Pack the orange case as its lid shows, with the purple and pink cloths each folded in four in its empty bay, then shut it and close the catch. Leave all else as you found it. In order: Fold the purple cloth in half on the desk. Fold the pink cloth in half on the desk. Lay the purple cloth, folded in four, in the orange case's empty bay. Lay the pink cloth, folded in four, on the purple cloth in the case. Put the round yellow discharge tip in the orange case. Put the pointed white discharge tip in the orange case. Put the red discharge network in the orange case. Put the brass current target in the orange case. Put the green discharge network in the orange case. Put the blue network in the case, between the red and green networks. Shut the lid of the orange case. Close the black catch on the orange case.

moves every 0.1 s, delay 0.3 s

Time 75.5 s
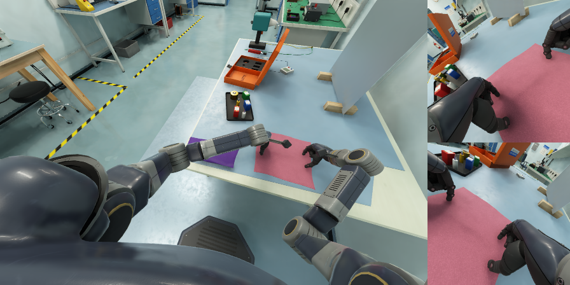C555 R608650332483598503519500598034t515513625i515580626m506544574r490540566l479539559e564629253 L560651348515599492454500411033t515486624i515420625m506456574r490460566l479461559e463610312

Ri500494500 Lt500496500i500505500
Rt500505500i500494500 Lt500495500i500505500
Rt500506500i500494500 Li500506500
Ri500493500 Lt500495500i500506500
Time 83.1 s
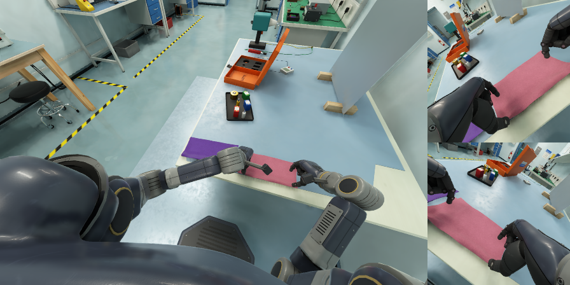C555 R579638307481598504515499599033t515514624i515580626m506543574r490541564l479539559e550634229 L534640320517598492457500410034t515487624i515420625m506457572r490460566l479461559e442624294

R458500509501496508500r500499501 L501496497496504492500e491503492
R461500508500496508500 L501498497496504493500
R476500505 L501500497497503495500
hold
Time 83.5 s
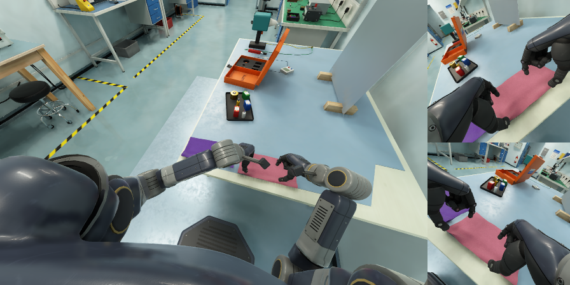C555 R560635311470595502508500600034t515513624i515580626m506544574r490541565l479539560e550634228 L535635319526595486452500412034t515487624i515420625m506457574r490460566l479461559e439625292

R500500500501500501500 L500501499500500500500
hold
R500501499
hold
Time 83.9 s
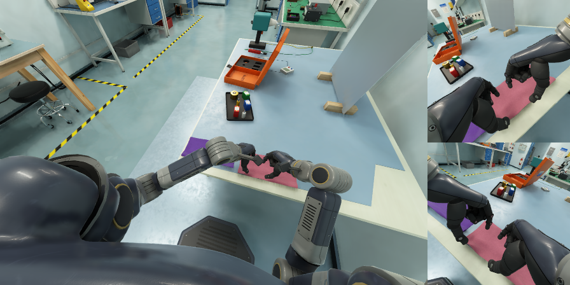C555 R551635313464593501505500600034t515513624i515580626m506544574r490540566l479539560e550634227 L535635318531593481449500414034t515487624i515420625m506457574r490459566l479461559e438626290

hold
hold
L500502499
hold
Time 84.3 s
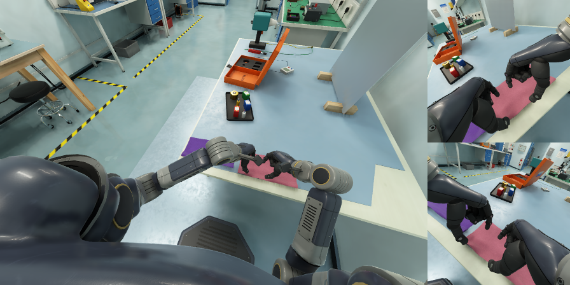C555 R551635313464593502505500600034t515513624i515580626m506544574r490540566l479539560e550634227 L535635318531593482449500414034t515487624i515420625m506457574r490459566l479461559e438626290

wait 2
B500501499
B500505495
B500510490
B500516484
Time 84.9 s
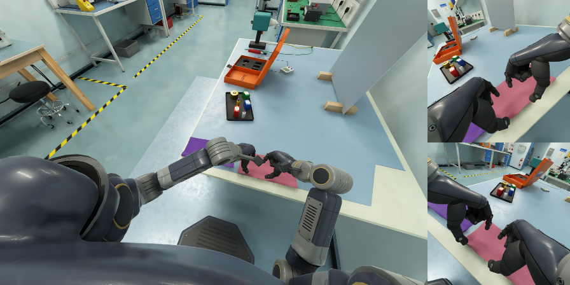C555 R551635313464593502505500600034t515513624i515580626m506544574r490540566l479539560e550634227 L535635318531593482449500414034t515487624i515420625m506457574r490459566l479461559e438626289

B500522479
B500527474
B500531469
B501535464
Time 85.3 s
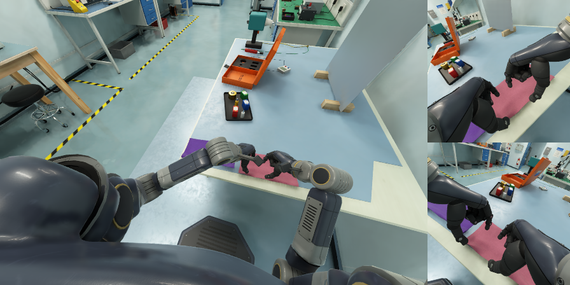C555 R551635313464593502505500600034t515513624i515580626m506544574r490540566l479539560e551634227 L535635318531593482449500414034t515487624i515420625m506457574r490459566l479461559e439626289

B501540459
B502545455
B502549451
B502553447
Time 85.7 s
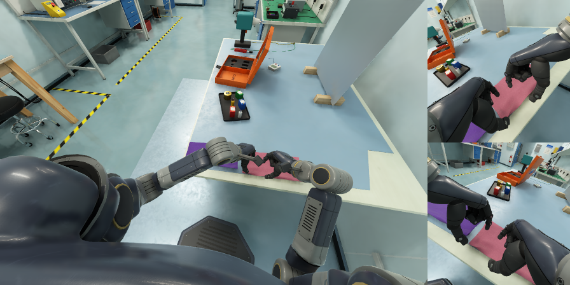C554 R551635313464593502505500600034t515513624i515580626m506544574r490540566l479539560e550634228 L535635318531593482449500414034t515487624i515420625m506457574r490459566l479461559e438626290

B502557444
B503560440
B504562437
B503565434
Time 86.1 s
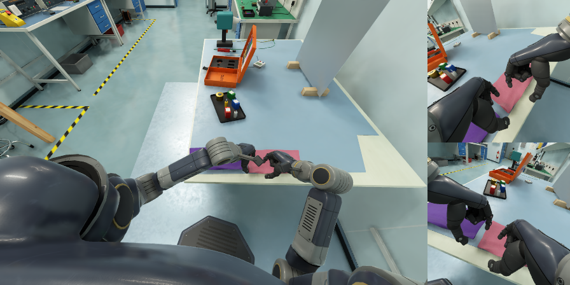C554 R551635313464593502505500600034t515513624i515580626m506544574r490540566l479539560e553634228 L535635318531593482449500414034t515487624i515420625m506457574r490459566l479461559e440626288

B503567432
B503569430
B503571428
B503572427
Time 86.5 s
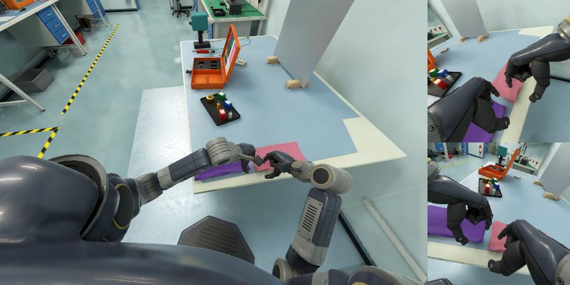C555 R551635313464593502505500600034t515513624i515580626m506544574r490540566l479539560e550634227 L535635318531593482449500414034t515487624i515420625m506457574r490459566l479461559e438626290

B504572427
B504573427
L500501500 B504573426
B504573427
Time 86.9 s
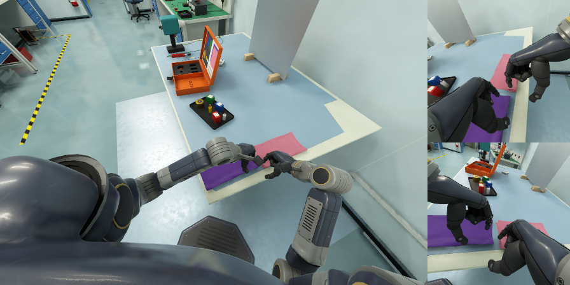C554 R552635313464593502505500600034t515513624i515580626m506544574r490540566l479539560e550634227 L535635318531593482449500414034t515487624i515420625m506457574r490459566l479461559e438626290

B504572428
B503570429
B503568430
B503567433
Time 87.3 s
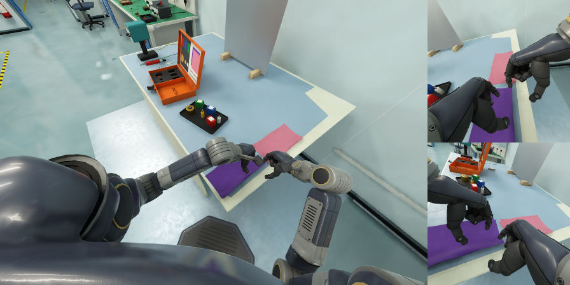C555 R552635313464593502505500600034t515513624i515580626m506544574r490540566l479539560e554634228 L535635318531593482449500414034t515487624i515420625m506457574r490459566l479461559e440626287

B503565435
B503562438
B503559440
B502555444
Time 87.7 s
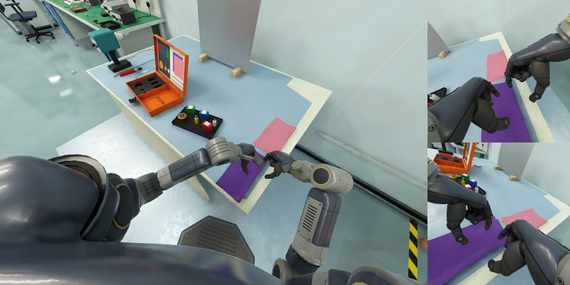C555 R552635313464593502505500600034t515513624i515580626m506544574r490540566l479539560e554634228 L535635318531593482449500414034t515487624i515420625m506457574r490459566l479461559e440626287

B501552448
B501548452
B501544456
B501539460
